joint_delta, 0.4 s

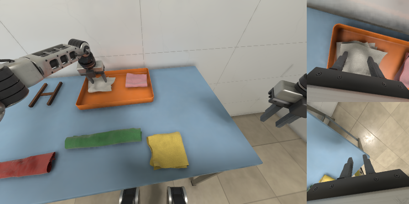R joints 100 90 -97 125 -88 92 -113, 318 -370 130, 0 0 -100, -52 -85 0, 30. L joints 77 29 -83 44 -104 70 25, 644 305 27, 24 3 -97, 16 -99 0, 60. Torso joints 352. Base. Head 0 49. Camera 118 0 443, 66 0 -75, 0 -100 0

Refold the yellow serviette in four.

L537539501598505570548496 B500500500 E500500
